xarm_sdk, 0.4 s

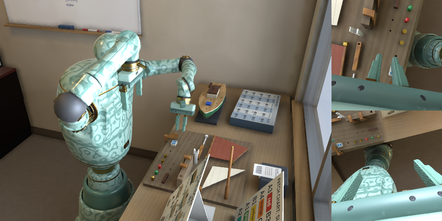R 303 -199 1279, 0 0 -100, 0 -100 0, 110. L 409 72 1003, 0 -33 -94, -100 0 0, 21. Base. Camera 745 -1089 1800, -29 82 -50, 94 33 -1
right.set_servo_cartesian([303.2, -199.1, 1278.6, 179.9, 0.0, 0.0])
right.set_gripper_position(850)
left.set_servo_cartesian([409.3, 72.2, 1003.3, 179.8, -19.2, -90.0])
left.set_gripper_position(161)
base.move(0.0, 0.0, 0.0)

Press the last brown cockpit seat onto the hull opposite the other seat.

right.set_servo_cartesian([303.2, -199.3, 1278.4, 179.9, 0.0, 0.0])
left.set_servo_cartesian([407.0, -30.5, 972.9, 179.9, -22.8, -90.1])
base.move(0.0, 0.2, 0.0)
